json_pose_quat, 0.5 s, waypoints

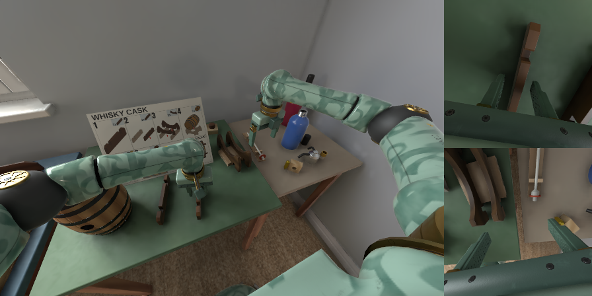R 516 -358 929, 0 0 -100, 8 -100 0, 99. L 461 -62 811, 0 0 -100, 28 96 0, 45. Base. Head -23 44. Camera 168 -33 1314, 66 -28 -70, -39 -92 0
{"right": {"position": [0.516, -0.358, 0.929], "rotation": [0.001, -0.999, -0.042, -0.002], "gripper": 0.099}, "left": {"position": [0.461, -0.062, 0.811], "rotation": [0.001, 0.144, 0.990, 0.000], "gripper": 0.045}, "base": [0.000, 0.000, 0.000], "head": [-0.405, 0.771]}

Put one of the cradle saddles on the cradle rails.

{"right": {"position": [0.574, -0.322, 0.910], "rotation": [0.002, -0.999, -0.042, -0.002], "gripper": 0.042}, "left": {"position": [0.463, -0.036, 0.870]}}
